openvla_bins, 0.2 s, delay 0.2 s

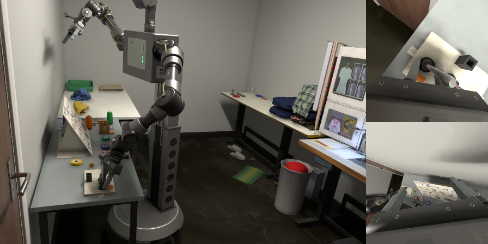R -698 -500 1702, -37 86 -36, -70 0 71, 110. L -374 291 1309, -41 91 -2, -67 -29 69, 34. Base. Camera 750, 9 -95 -31

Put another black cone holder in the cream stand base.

125 132 129 129 126 128 255 131 124 129 128 128 128 89 128 128 128
